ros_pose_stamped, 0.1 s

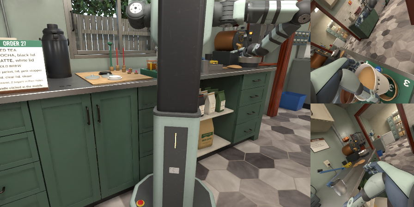R 417 -378 1091, 76 63 -18, 64 -77 0, 81, tips 13 -16 101, 18 94 102, 3 95 103, -11 95 99. L 431 119 1103, 0 0 -100, -36 93 0, 77, tips 12 7 104, 18 -81 105, 3 -83 105, -11 -80 102. Base. Camera -902 2 1131, 95 12 -30, 12 -99 1
right_pose: {position: {x: 0.4166, y: -0.3781, z: 1.0913}, orientation: {x: -0.722, y: -0.259, z: -0.604, w: 0.216}}
right_gripper: {position: 0.0806}
right_thumb: {thumb_x: 0.0126, thumb_y: -0.0157, thumb_z: 0.1007}
right_index: {index_x: 0.0179, index_y: 0.0943, index_z: 0.1017}
right_middle: {middle_x: 0.0034, middle_y: 0.0949, middle_z: 0.1028}
right_ring: {ring_x: -0.0106, ring_y: 0.0952, ring_z: 0.0993}
left_pose: {position: {x: 0.4311, y: 0.1186, z: 1.1029}, orientation: {x: 0.183, y: -0.983, z: 0.000, w: 0.000}}
left_gripper: {position: 0.0766}
left_thumb: {thumb_x: 0.0116, thumb_y: 0.0074, thumb_z: 0.1041}
left_index: {index_x: 0.0179, index_y: -0.0810, index_z: 0.1051}
left_middle: {middle_x: 0.0032, middle_y: -0.0827, middle_z: 0.1054}
left_ring: {ring_x: -0.0106, ring_y: -0.0803, ring_z: 0.1020}
base: {forward: 0.0000, left: 0.0000, turn_left: 0.000}

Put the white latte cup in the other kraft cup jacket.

right_pose: {position: {x: 0.4166, y: -0.3782, z: 1.0913}, orientation: {x: -0.722, y: -0.260, z: -0.604, w: 0.216}}
right_gripper: {position: 0.0804}
right_thumb: {thumb_x: 0.0131, thumb_y: -0.0153, thumb_z: 0.1010}
right_index: {index_x: 0.0180, index_y: 0.0949, index_z: 0.1009}
right_middle: {middle_x: 0.0034, middle_y: 0.0949, middle_z: 0.1027}
right_ring: {ring_x: -0.0105, ring_y: 0.0952, ring_z: 0.0992}
left_pose: {position: {x: 0.4310, y: 0.1185, z: 1.1038}, orientation: {x: 0.183, y: -0.983, z: 0.000, w: 0.000}}
left_gripper: {position: 0.0616}
left_thumb: {thumb_x: 0.0126, thumb_y: -0.0266, thumb_z: 0.1061}
left_index: {index_x: 0.0168, index_y: -0.0626, index_z: 0.1060}
left_middle: {middle_x: 0.0039, middle_y: -0.0703, middle_z: 0.1053}
left_ring: {ring_x: -0.0103, ring_y: -0.0746, ring_z: 0.1025}
